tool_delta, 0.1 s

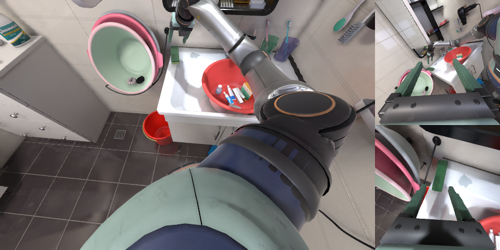R -48 318 632, -25 80 54, 96 15 23, 58. L -269 105 88, 66 7 74, 67 39 -63, 80. Camera 539, 0 87 49, 100 0 0

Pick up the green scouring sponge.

R505492527486489502500 L500500500500500500500
